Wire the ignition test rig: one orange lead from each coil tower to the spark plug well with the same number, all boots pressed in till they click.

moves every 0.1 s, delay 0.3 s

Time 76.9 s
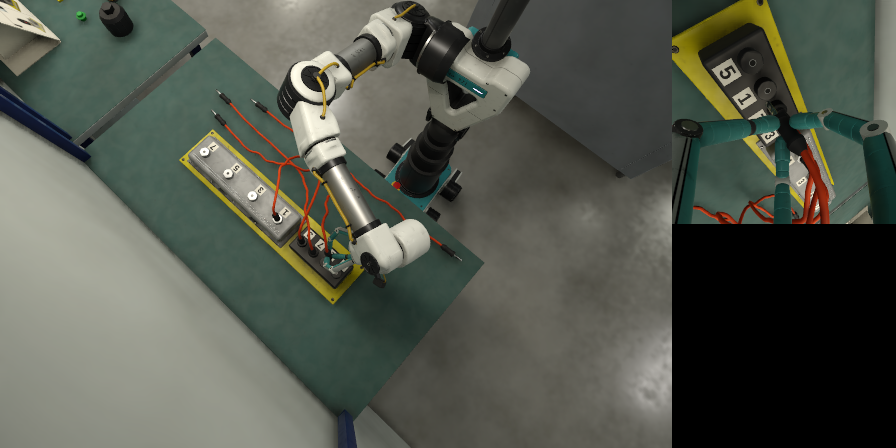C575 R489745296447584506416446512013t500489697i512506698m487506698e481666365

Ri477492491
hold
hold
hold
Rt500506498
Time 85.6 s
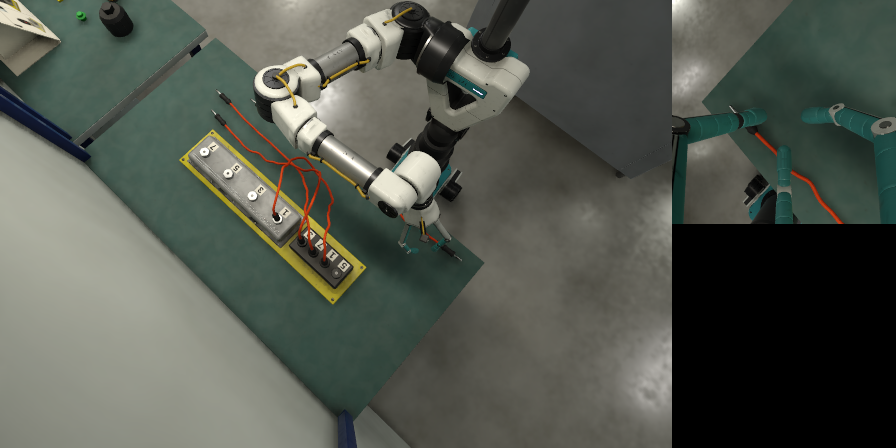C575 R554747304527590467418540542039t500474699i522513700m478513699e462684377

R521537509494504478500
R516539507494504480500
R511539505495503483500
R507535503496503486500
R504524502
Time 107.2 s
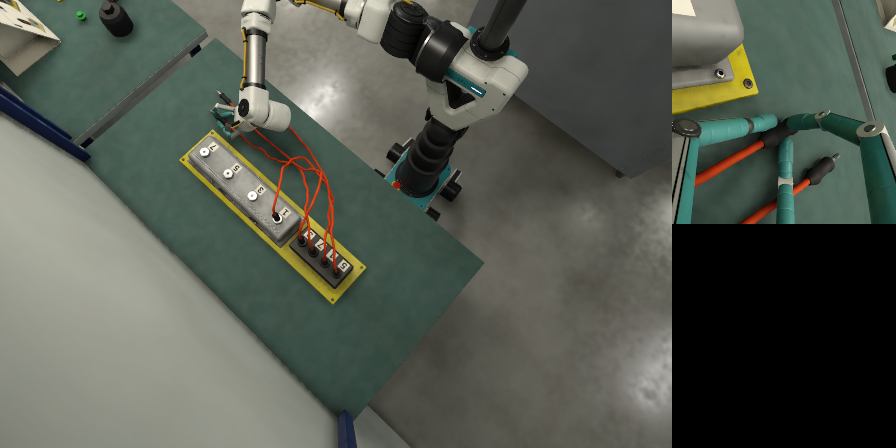C575 R397779417427560532508460591015t500485698i510505698m487510699e452698475

Rm506494497
hold
hold
hold
hold
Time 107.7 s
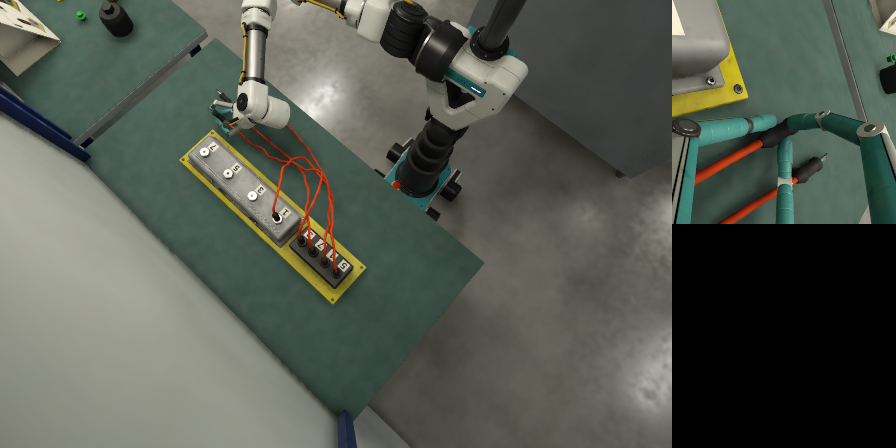C575 R397775417427560532508460591016t500485699i510505698m486509699e452698477

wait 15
R502493500497501499500t500506498i495498498m508493496
R502487501493502497500t500511496i489494496m515489494
R503480500488503495500t500514495i486492494m518487492
R505475499485504494500i486492494
R507471496482505493500
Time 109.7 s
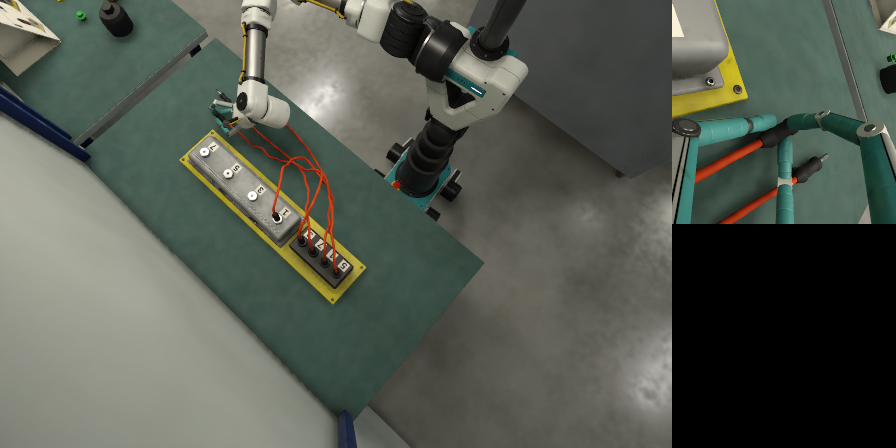C575 R397774417427561532508461592015t500485698i510505698m487509699e453698477

R509469492480506491500
R511468489479507490500i486494495m517486492
R513469485478508489500
R515471481479508489500
R517473478479509489500
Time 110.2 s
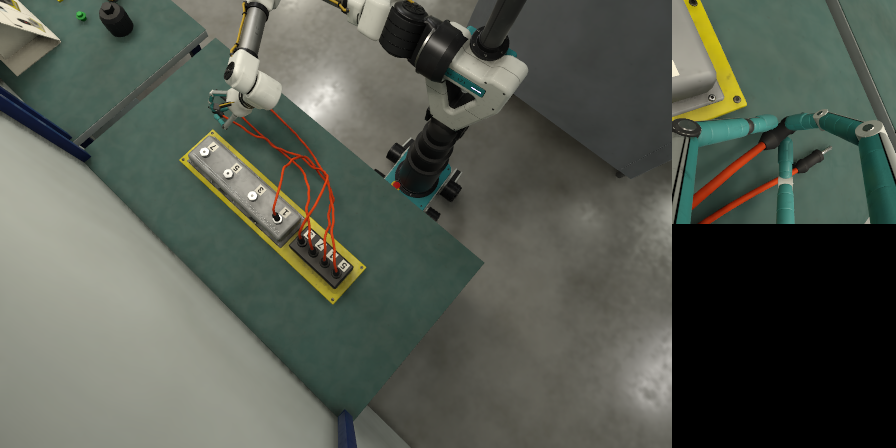C575 R399765415436573521511482598013t500486698i509503697m488509699e458701487

R519475475479509488500
R521476472479509488500
R522477469480509487500
R524479466481510486500
R525480463481510486500
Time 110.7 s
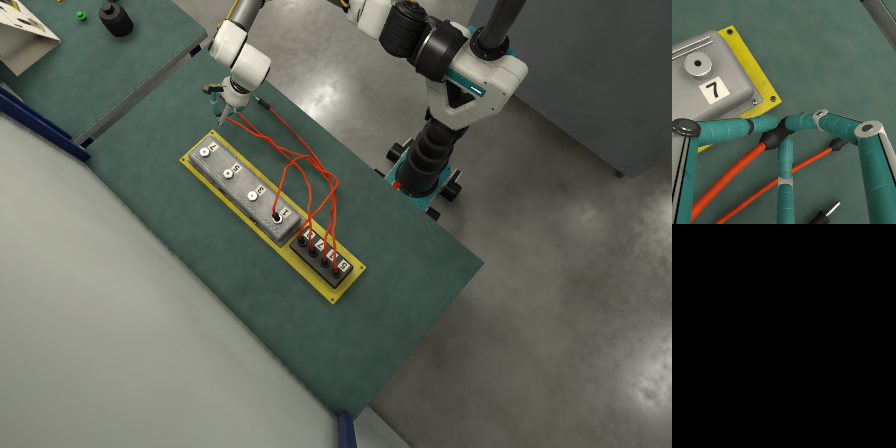C575 R406756406450586504522508597013t500486698i509503698m487509699e460702490

R527482461481510485500i486496495m517485492
R528483460481510485500
R528484458482510484500
R528485457483510484500
R528486456483510483500m517484491
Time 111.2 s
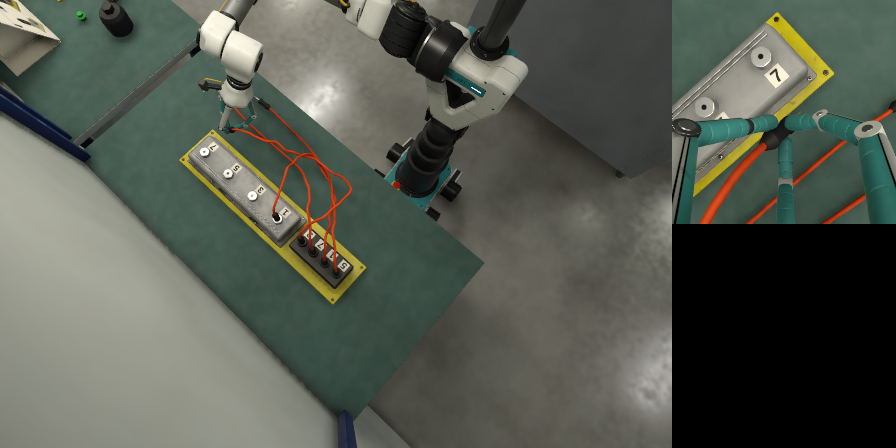C575 R417749390466593486538527588012t500486698i508503698m487509699e458699486

R527487456483510483500
R525487457484510483500
R523488457484510482500
R520490457485510482500
R514493458485509482500
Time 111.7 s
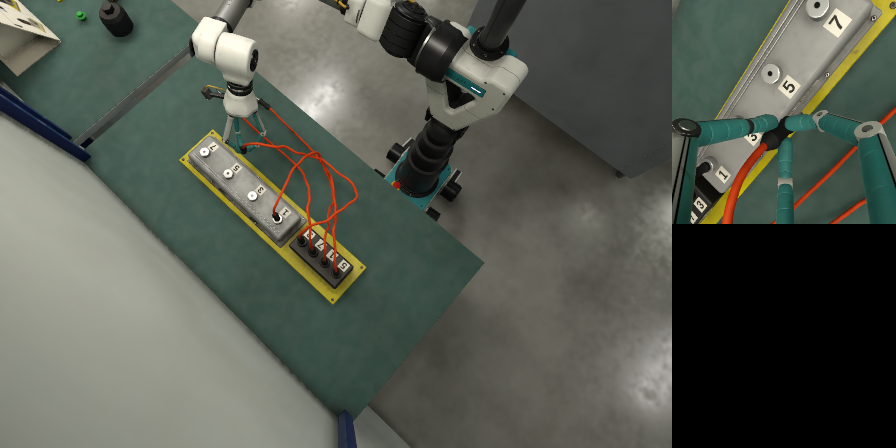C575 R428743372484593468557536574012t500487697i508503698m487509699e455695481

R506498461487509482500m516483492
R496506466488507484500
R488515472490506487500t500514495i483492492m520487491
R487521481493504491500t500517495i480490491m523485490
R491522488496503495500t500519493i478488489m526483488
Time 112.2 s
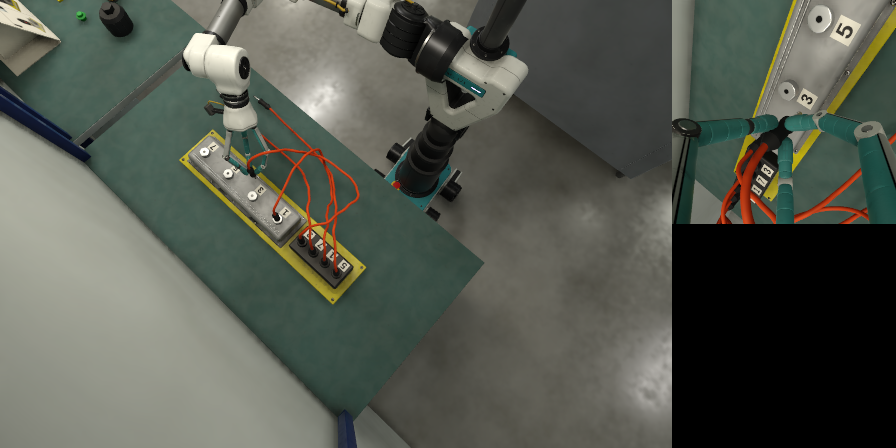C575 R435741354501587451574532559012t500487697i508503697m487509699e452693476

R496516494t500519493i476488488m526481487
R499508498499501499500t500519493m526480487
Rt500512496i483493493m517485492
hold
R502499500
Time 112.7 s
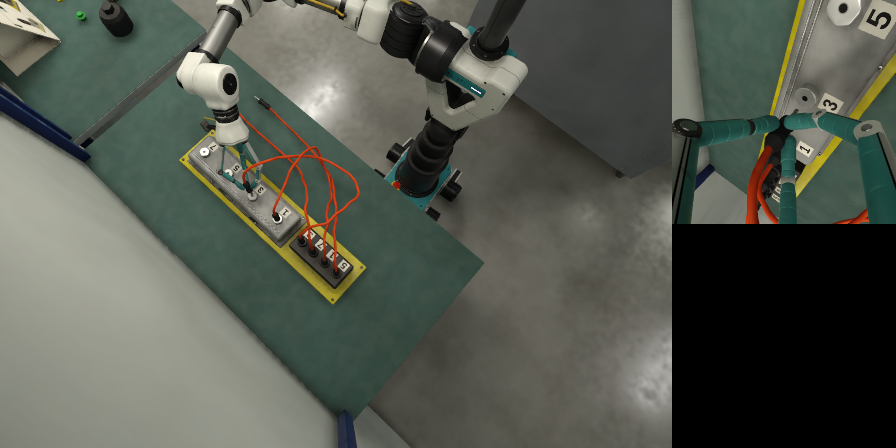C575 R431748347507583445580528553011t500488697i509502697m491511698e450695472

hold
hold
hold
R502498500
hold
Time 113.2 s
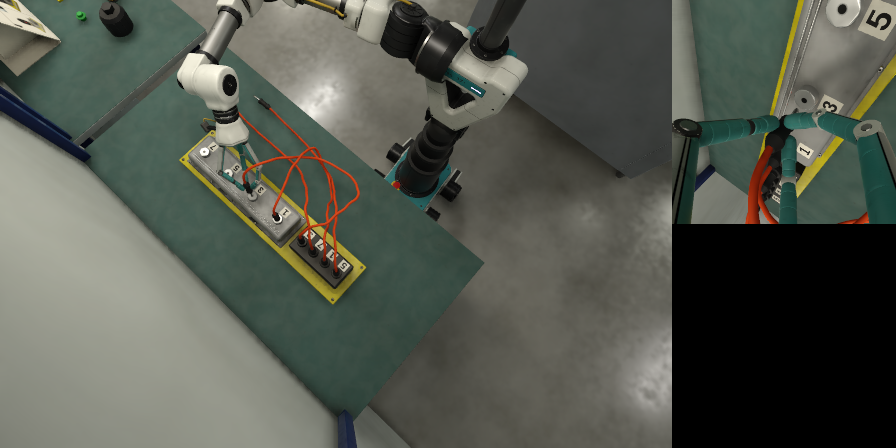C575 R431749347507583444581528552011t500488697i509502698m491511698e450695472

hold
hold
R502498500
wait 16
R502499499503500501500
R502499497506500502500
R503500496509500504500
R503500495511500504500
R503501495511500504500
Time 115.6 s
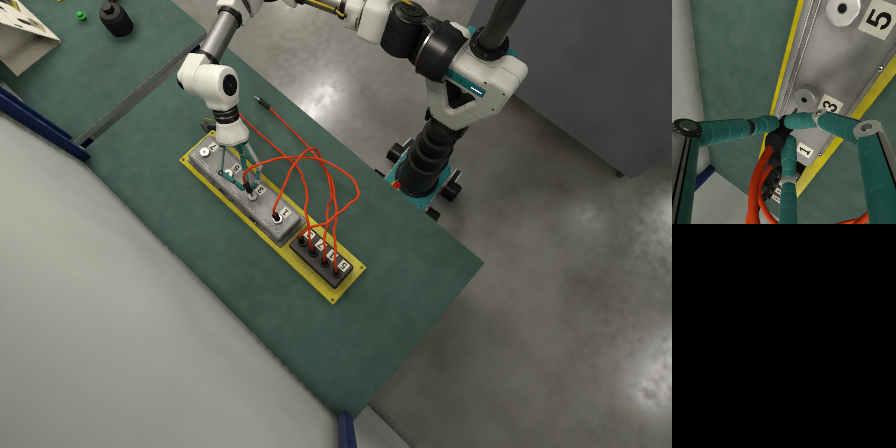C575 R431749347507583445581528552011t500488697i509502698m491511698e450695472

R502501496511500504500
R501503497
R501504499
R502505500502500501500
R502506501
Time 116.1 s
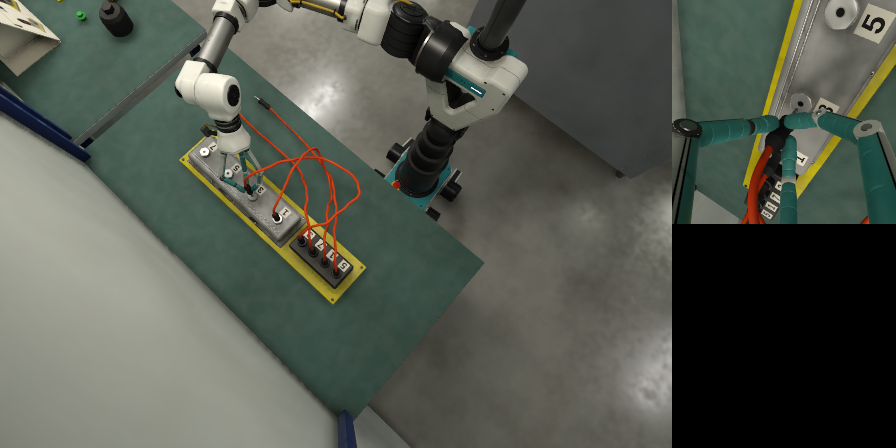C575 R431750346503590456579524556011t500488697i509502698m491511698e448691464

R502507500
R502508500
R502506500
hold
R502501500
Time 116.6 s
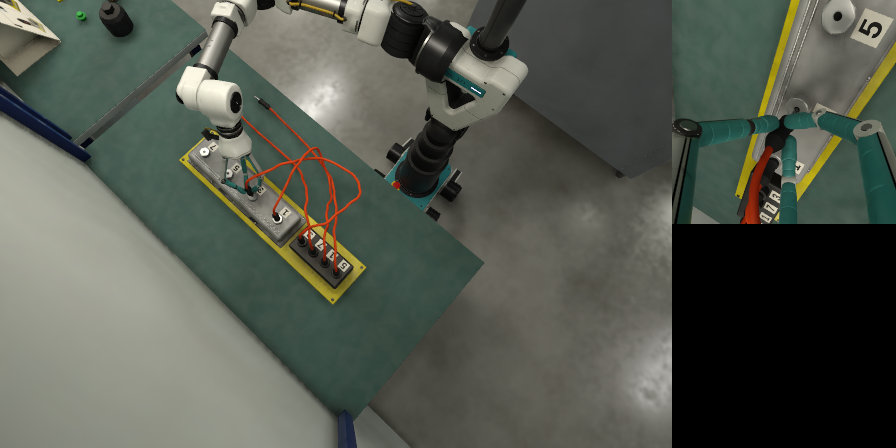C575 R431753346502592460579523557011t500488697i509502698m491511698e447691462

Rt500514496i481493492m517484491
hold
Rt500516495i478491491m520482490
R502502500t500520493i474489488m525480487
R502507500
R502511500
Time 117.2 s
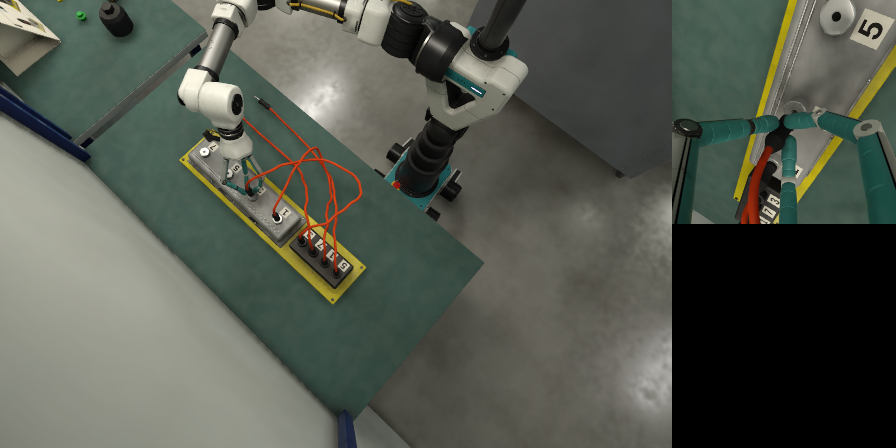C575 R431754346502592460579524557011t500488697i509501698m491511698e447691462

R502515499
R502518498
R502518498
R502520498
R502523498
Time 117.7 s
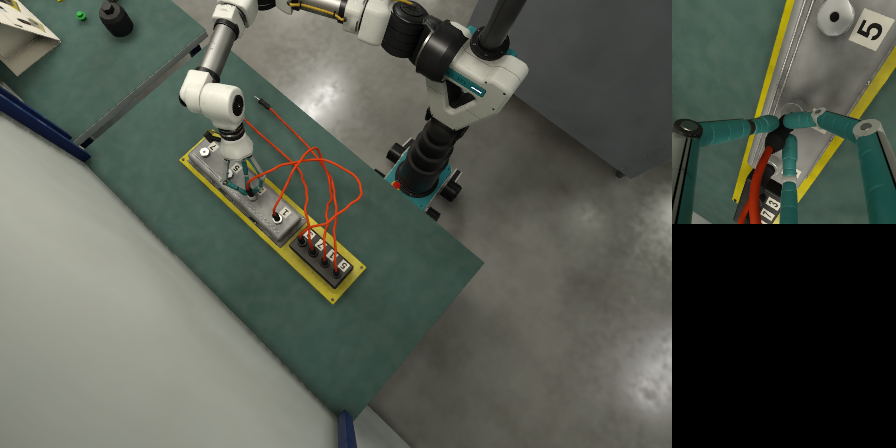C575 R431756346501592460579524557011t500488697i510500697m492511698e447692462

R502520498
hold
R502515497501500500500
hold
hold
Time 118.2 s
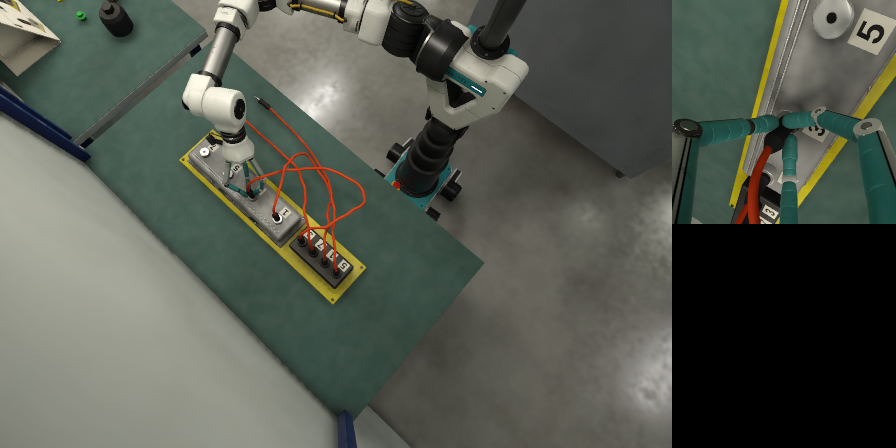C575 R431760346501591459579524557011t500487698i509499696m493511698e447693462

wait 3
R502505498
R502496499500500500500i475491490m523481489
R503495500t500514495i483496494m515486493
R503495500t500500499i498505500m499495499
Rt500490502i509511502m489501502
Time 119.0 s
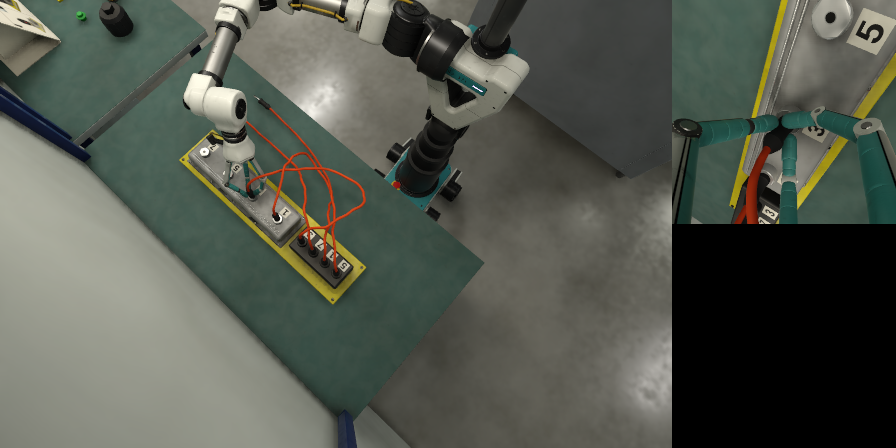C575 R431760346501591459579524556011t500487698i509499696m493511697e447693462

Rt500489502i511513502m487501502
Rt500490502i512511502m486501502
Rt500497501i505503501m490501501
Ri500499500m493500500
R501497501t500499500i501500500m494501500
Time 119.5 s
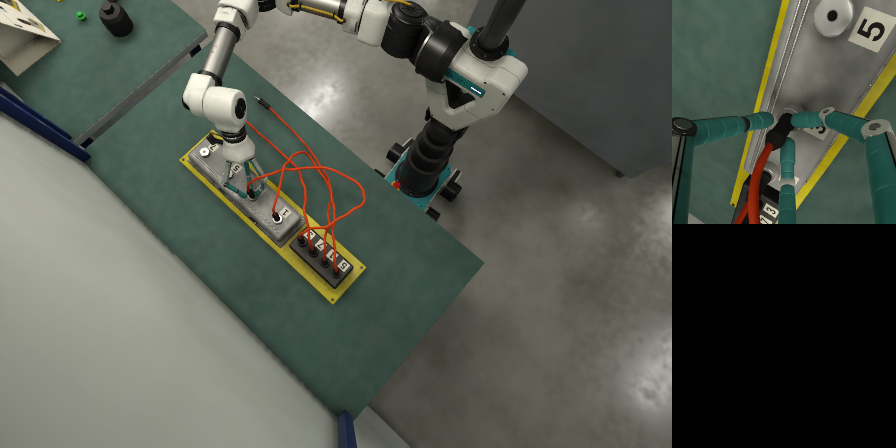C575 R431759346501591459579524556027t500479699i516509699m485511699e447693463

R502490505
R502481511501499501500i501501500
R503471520502498503500m499501500
R503464529504496506500m501501500
R505461539507493509500
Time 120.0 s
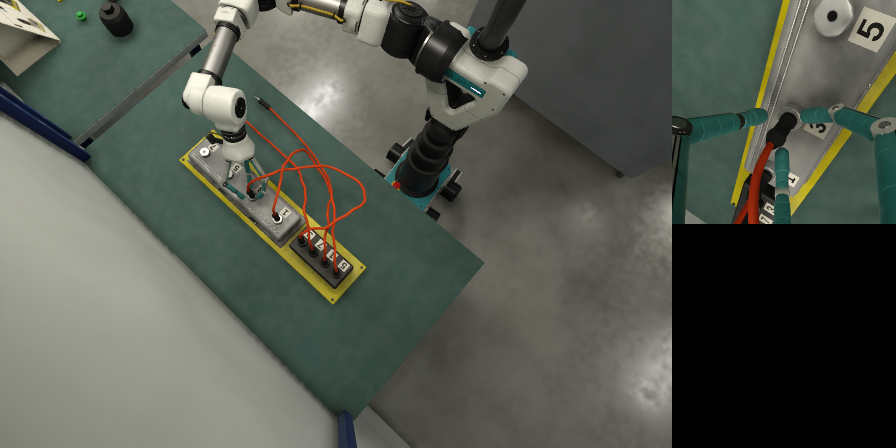C575 R431758346501591459579524556041t500475700i522513700m474513700e447693463

R506463548510491512500m503500500
R507468552513489514500m504499500
R507476553515488515500
R508483551516487515500
R508488549517487515500
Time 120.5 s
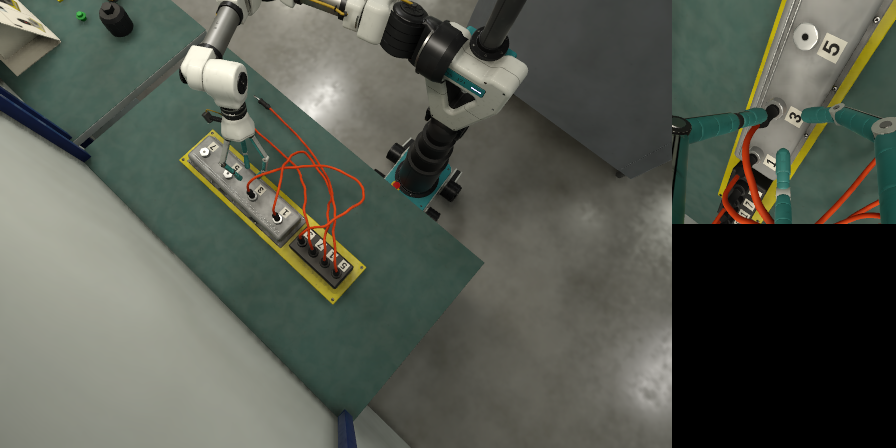C575 R432746358495593464573528563041t500474700i523513700m474514700e450692471

R508492548517487514500
R508494546517487514500
R508497545518487513500
R508500544518487513500
R508503543519488512500
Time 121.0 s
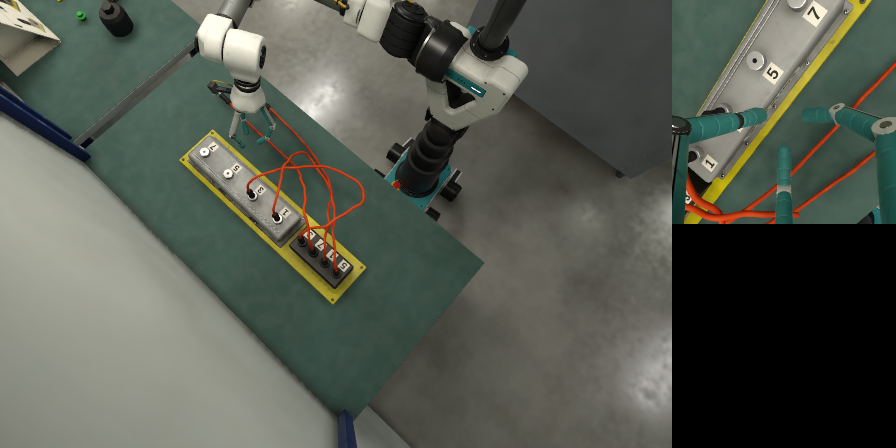C575 R433739380480596482554526580039t500474700i523513700m478513700e453693478

R507505542519488511500
R507509541520488511500
R507513539520488510500
R508518537520488510500
R507522535520488509500
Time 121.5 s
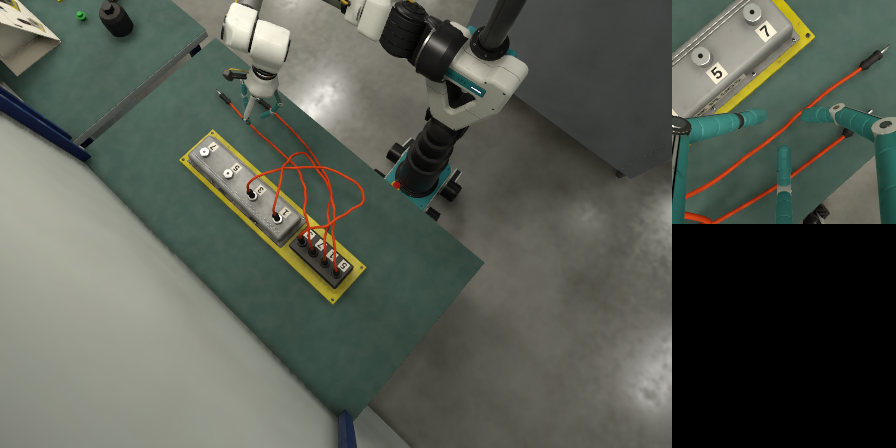C575 R435740399465594500535513593039t500474700i523513700m478513700e456696484

R507528531520489509500
R506534527520490508500
R506540522519491507500
R505545517518491506500
R504544511515493504500
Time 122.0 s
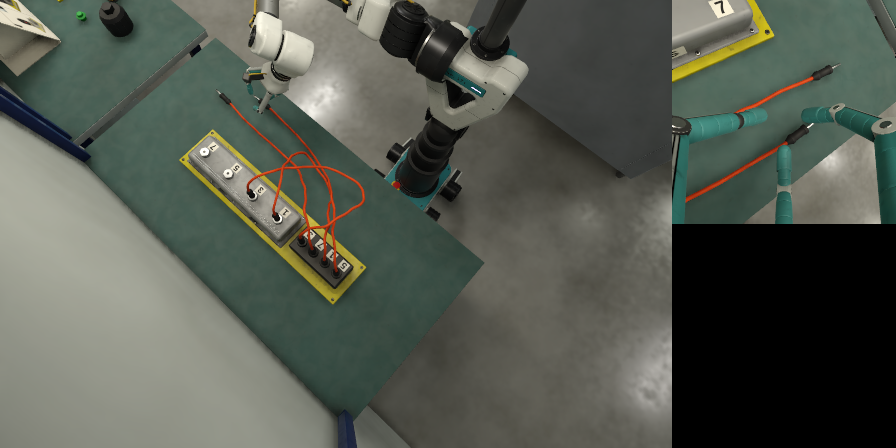C575 R436747415451586517519491598039t500474700i523513700m478513700e459699488

R504539506511494503500
R503527503507497502500
R503514501503498501500
hold
hold
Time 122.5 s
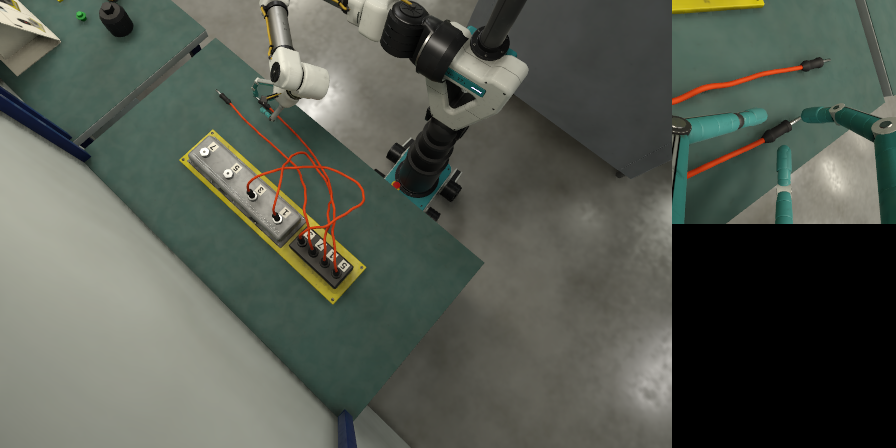C575 R436763422442576531510469595039t500474700i523513700m478513700e457700486

hold
R498503507t500502500i499499500m502499500
R495508514t500504499i496498499m504497499
R493515520500501500500t500508497i491494497m510494497
R493519522t500501500i499499500m501500500
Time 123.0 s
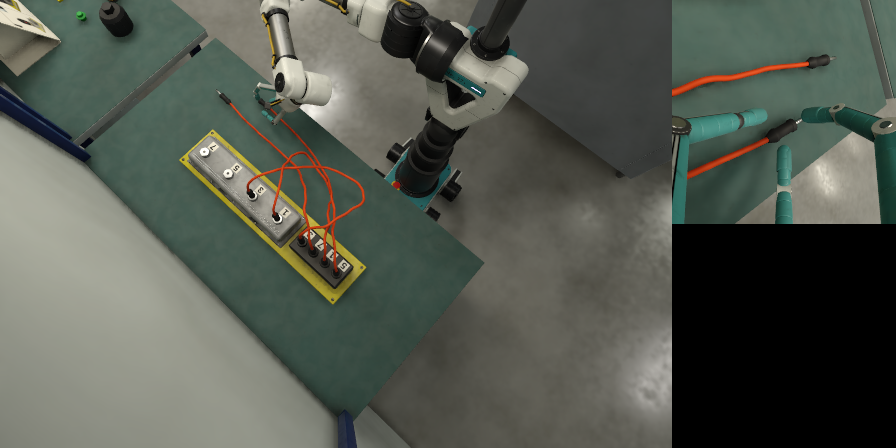C575 R437767423441574532508467594039t500474700i523513700m478513700e457700484

R494522519t500498501
R495522515t500499502i501501502m498501502
R497520509t500502499i497499499m503498499
R499517505t500507498i491495497m510494497
R500513502t500504500i497498500m503498500
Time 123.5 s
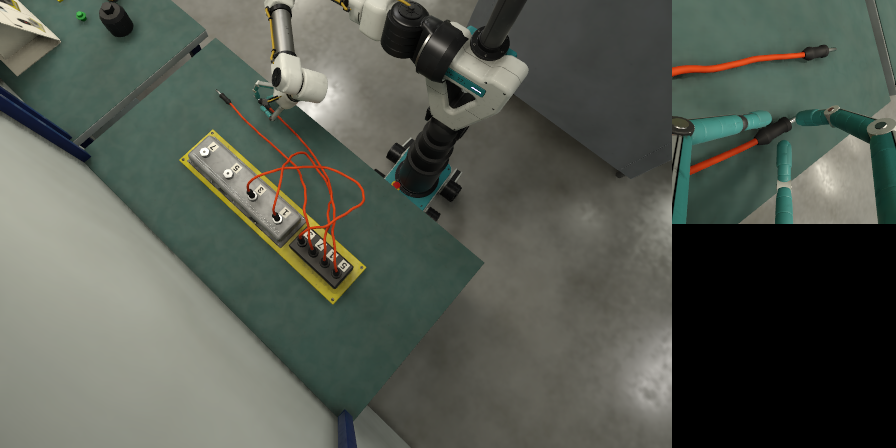C575 R434773429442574532509466594030t500478699i519511699m482511699e462703492

R501509501t500501500i499499500m501499500
Rt500504499i496498499m503497499
R502504501t500506498i492495497m509494497
Rm508494497
R502503501t500506499i491495498m509493497
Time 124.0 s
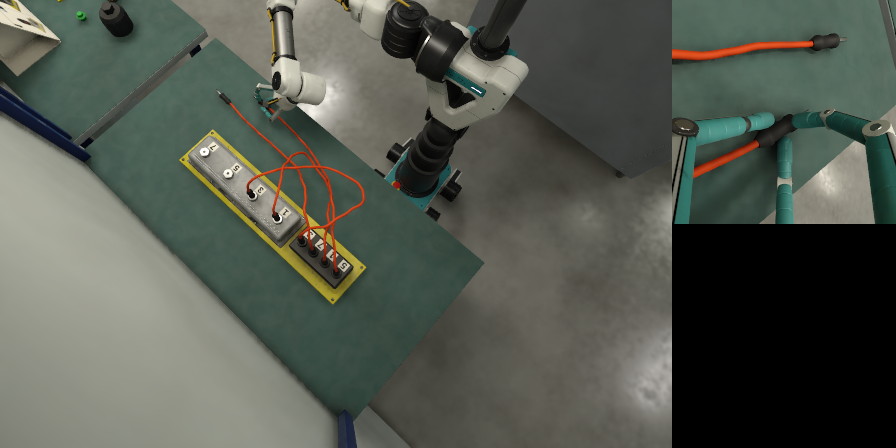C575 R432780432441574532509467594020t500483699i514508698m486509699e463703494

Ri491495497
hold
R501501502
R502500502
hold
R502499501
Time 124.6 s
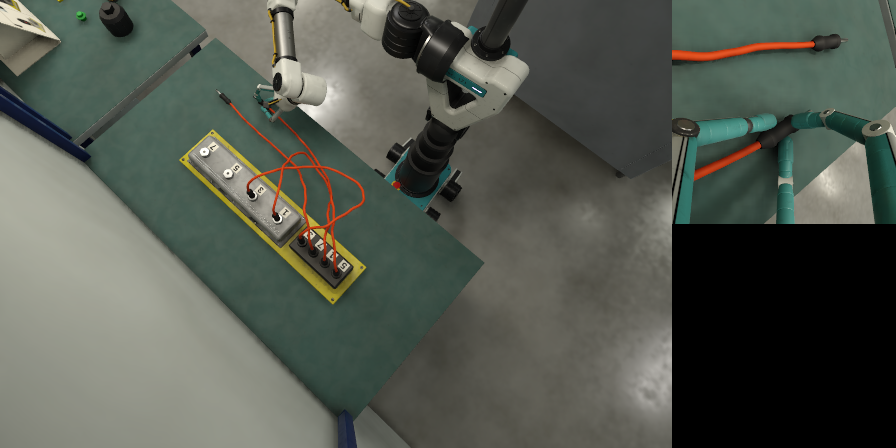C575 R432780431441574532509467594017t500485698i513508698m488509698e463703493

hold
R501498501i491497498m508493497
R501495501
R501491501
R502485500
R502481500i496498498m509493496
